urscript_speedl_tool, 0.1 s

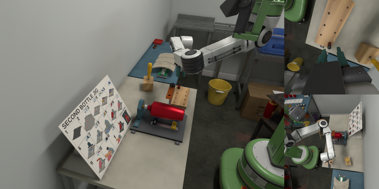R 287 653 1198, 0 100 0, -94 0 -33, 34. Base. Camera 797, 2 57 82, 100 -4 0

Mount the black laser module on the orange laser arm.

speedl(in_tool([-0.043, -0.028, 0.110, 0.00, 0.03, 0.27]), a=5)
rq_move(162)
set_base([0.000, 0.000, 0.00])
